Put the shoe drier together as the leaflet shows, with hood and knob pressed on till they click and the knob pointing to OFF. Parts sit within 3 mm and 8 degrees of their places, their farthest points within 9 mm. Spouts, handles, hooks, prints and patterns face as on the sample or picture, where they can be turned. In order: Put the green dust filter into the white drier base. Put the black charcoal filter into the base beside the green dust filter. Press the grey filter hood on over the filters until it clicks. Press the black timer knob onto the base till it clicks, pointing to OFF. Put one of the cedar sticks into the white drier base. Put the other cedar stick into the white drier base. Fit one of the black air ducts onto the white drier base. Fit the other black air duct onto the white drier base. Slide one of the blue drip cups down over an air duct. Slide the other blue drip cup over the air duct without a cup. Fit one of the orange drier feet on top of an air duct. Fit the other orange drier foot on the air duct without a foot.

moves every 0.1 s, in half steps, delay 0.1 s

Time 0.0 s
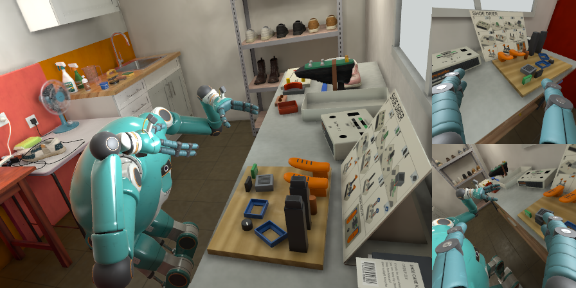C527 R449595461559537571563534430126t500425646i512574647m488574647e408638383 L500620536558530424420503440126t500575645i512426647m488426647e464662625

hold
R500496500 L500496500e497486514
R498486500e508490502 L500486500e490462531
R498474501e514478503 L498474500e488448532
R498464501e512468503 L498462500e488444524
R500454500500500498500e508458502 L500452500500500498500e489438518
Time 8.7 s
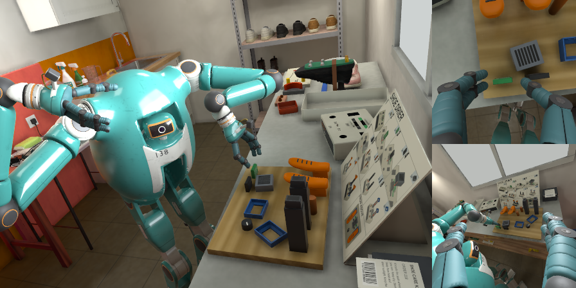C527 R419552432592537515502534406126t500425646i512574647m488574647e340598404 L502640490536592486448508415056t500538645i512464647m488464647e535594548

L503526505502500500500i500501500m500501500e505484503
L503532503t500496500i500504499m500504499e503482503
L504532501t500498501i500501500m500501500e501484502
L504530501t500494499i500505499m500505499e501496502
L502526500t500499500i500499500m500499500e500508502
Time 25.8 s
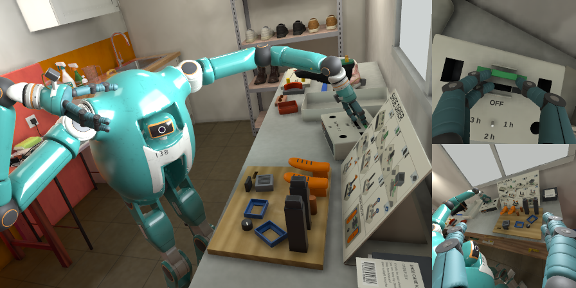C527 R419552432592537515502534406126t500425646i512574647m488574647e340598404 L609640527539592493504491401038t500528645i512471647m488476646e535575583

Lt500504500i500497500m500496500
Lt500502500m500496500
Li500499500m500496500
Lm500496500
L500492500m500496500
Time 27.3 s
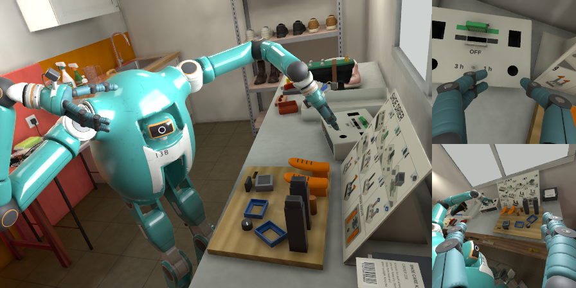C527 R419552432591537515502534406126t500425646i512574647m488574647e340598404 L578634512546588491488495401055t500537645i512464647m488464646e532568589

L408498456504512493500
L406506456505512495500
L406502454503514495500
L406500454504514493500
L406500456504514493500
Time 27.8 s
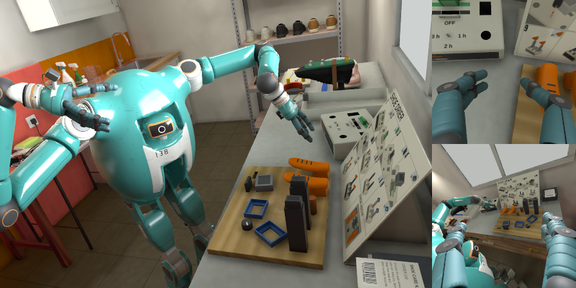C527 R419552432591537515502534406126t500425646i512574647m488574647e340598405 L553634500550586487476500403055t500537645i512464647m488464646e535572582

L406502456504514493500
L406502456504512493500e512524419
L406502456506512493500
L406500456506512493500
L404500455503514495500e494502391
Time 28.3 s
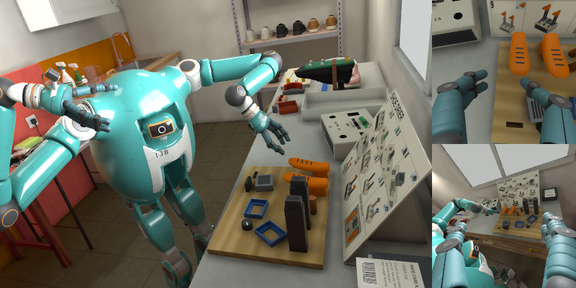C527 R419552432591537515502534406126t500425646i512574647m488574647e340598404 L527634488554583485464506407055t500537645i512464647m488464646e538579561

L406502456503514495500e486472383
L406504456504514493500e476458376
L406508456504512493500e460456372
L413518460503512495500e451460383
L430530468503510497500e452470403
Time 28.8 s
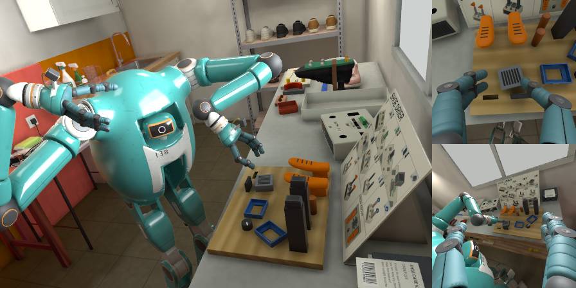C527 R419552432592537515502534406126t500425646i512574647m488574647e340597404 L504634477557580480455511412055t500537645i512464647m488464646e532574529

L452536478502506499500e460480430
L476532490502504499500e473484458
L493522496500502500500e486486480
L498512500e495494495
hold
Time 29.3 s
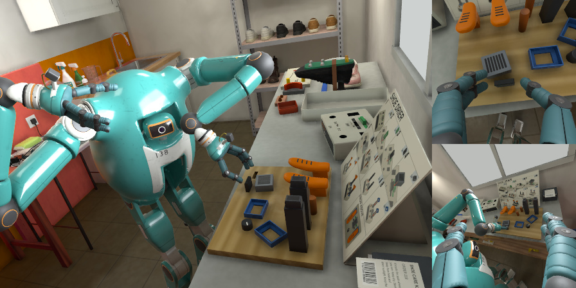C527 R419552432591537515502534406126t500425646i512574647m488574647e340598404 L493642472558578479450514414055t500537645i512464647m488464646e523568512

L500500500
hold
hold
hold
L504508499
L508518500
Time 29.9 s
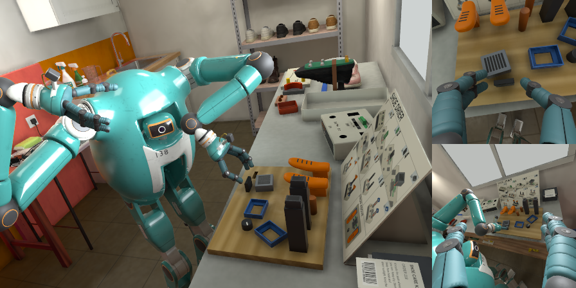C527 R419552432592537515502534406126t500425646i512574647m488574647e340598404 L493643472558579479450513414055t500537645i512464647m488464646e523568512

L509526498501500502500t500496499i500504499m500503500
L507528498t500498501i500502500m500502501
L507524498t500494500i500504500m500504500
L504518499t500500501i500500501m500500501
L502510500t500501500i500499500m500499500
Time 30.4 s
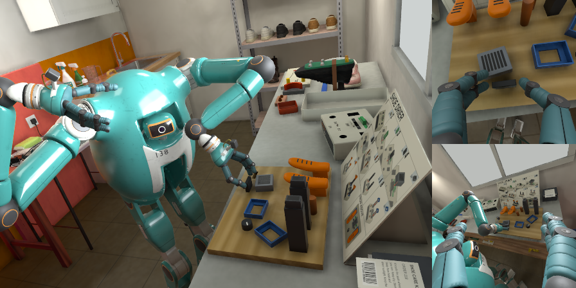C527 R419552432592537515502534406126t500425646i512574647m488574647e340598404 L495649472557579479450513414050t500534645i512467646m488466647e523571513

L500504500i500499500m500499500
hold
Lt500495500i500505500m500504500
Lm500505500
Lt500495500i500505500m500505500
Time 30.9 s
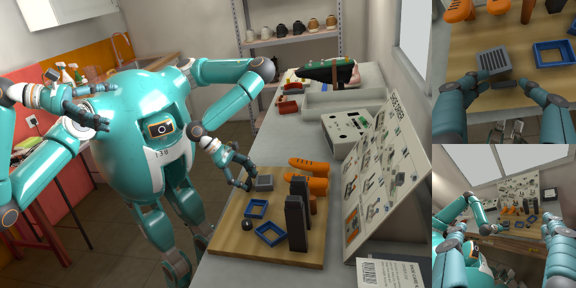C527 R419552432592537515502534406126t500425646i512574647m488574647e340598404 L495650472557579479450513414050t500534646i512467647m488467647e523572513

Lt500499500i500501500m500501500
Lt500493498i500506499m500505499
Lt500485496i500511497m500511497
L500498500t500481494i500514496m500515496
L500484500t500486496i500509498m500514497
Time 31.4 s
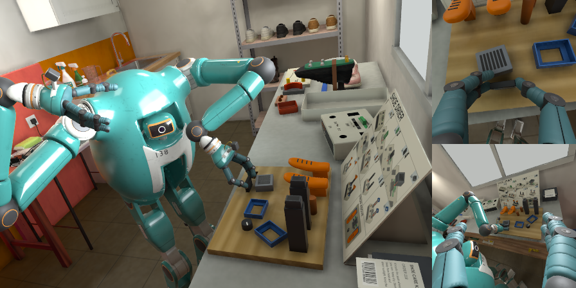C527 R419552432592537515502534406126t500425646i512574647m488574647e340598404 L495650472557579479450513414034t500526645i512478645m488470646e523572513

L500470500t500490498i500503500m500513498
L500460500t500495499i500497501m500511498
L502450500t500498500i500495502m500509499
L505432503t500499500i500494502m500508499
L513418507t500499500i500495501m500507499
